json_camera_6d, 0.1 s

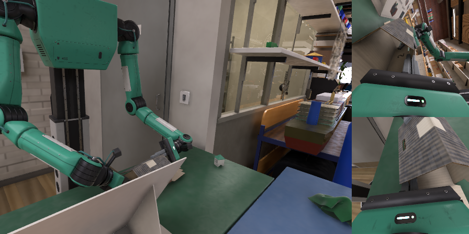R -192 257 786, 41 41 81, 82 21 -53, 1. L -95 179 869, -66 22 -71, -38 -92 7, 1. Base. Camera 488, 7 -97 -24
{"right": {"position": [-0.192, 0.257, 0.786], "rotation": [0.386, -0.887, 0.255, 0.825, 0.207, -0.526], "gripper": 0.001}, "left": {"position": [-0.095, 0.179, 0.869], "rotation": [0.640, -0.323, -0.697, -0.384, -0.920, 0.074], "gripper": 0.001}, "base": [0.000, 0.000, 0.000]}

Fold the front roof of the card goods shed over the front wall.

{"right": {"position": [-0.192, 0.257, 0.786], "rotation": [0.387, -0.886, 0.256, 0.825, 0.209, -0.526], "gripper": 0.000}, "left": {"position": [-0.095, 0.180, 0.870], "rotation": [0.634, -0.343, -0.693, -0.397, -0.913, 0.089], "gripper": 0.000}, "base": [0.000, 0.000, 0.000]}
